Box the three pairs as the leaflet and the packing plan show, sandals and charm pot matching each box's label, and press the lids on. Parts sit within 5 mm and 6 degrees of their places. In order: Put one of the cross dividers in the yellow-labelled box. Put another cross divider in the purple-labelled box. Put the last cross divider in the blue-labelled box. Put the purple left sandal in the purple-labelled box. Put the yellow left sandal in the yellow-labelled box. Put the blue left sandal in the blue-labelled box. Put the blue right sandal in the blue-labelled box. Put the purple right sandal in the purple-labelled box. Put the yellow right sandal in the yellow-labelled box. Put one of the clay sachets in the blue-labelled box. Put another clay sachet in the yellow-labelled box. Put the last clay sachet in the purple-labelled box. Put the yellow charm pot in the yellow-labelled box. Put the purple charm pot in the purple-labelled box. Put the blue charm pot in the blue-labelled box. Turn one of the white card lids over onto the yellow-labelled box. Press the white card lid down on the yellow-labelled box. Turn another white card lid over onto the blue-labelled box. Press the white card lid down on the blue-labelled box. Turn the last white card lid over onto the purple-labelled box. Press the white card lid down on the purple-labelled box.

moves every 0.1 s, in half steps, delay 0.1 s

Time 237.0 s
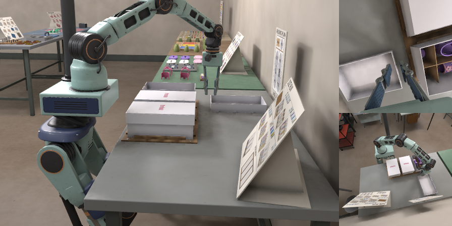C516 R552602707500600500400500510029e490499655

R501548498
R500550500
R500546500
R500528500
R500508500
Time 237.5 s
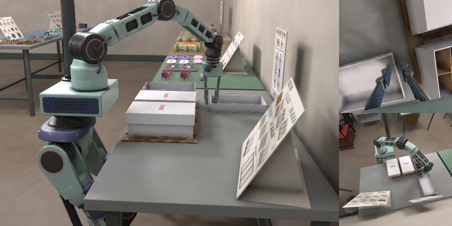C516 R553614707500600500400500510029e492506656

hold
R500500500500500500471
hold
hold
hold
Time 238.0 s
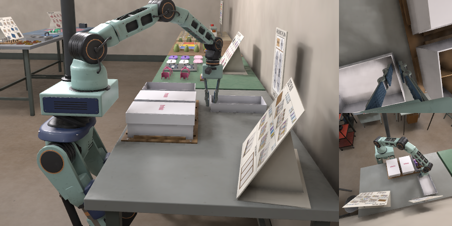C516 R553615707500600500400500510016e492506656

hold
hold
hold
hold
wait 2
R501466509
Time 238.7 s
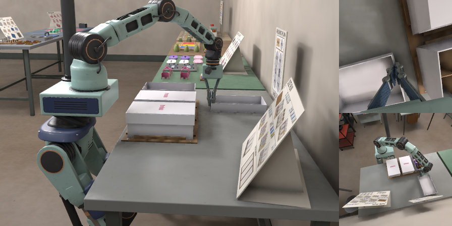C516 R553615707500600500400500510001e492506656

R500430517
R487406521
R468404520
R441408513
R418420506
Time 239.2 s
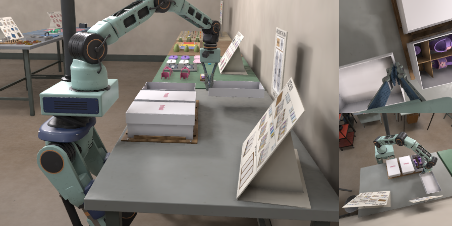C516 R548595712501600500400501510001e488497656

R402426503
R398436502
R389452503499498502500e429432484
R384468503
R380482503
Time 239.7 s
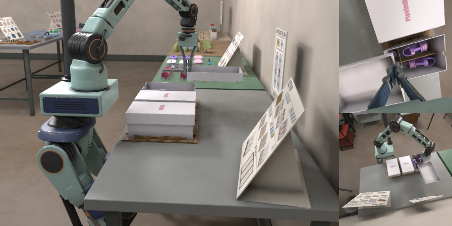C516 R520578713501600501400501509001e470474651

R381494501
R376504502
R377508504
R380514503
R384520503
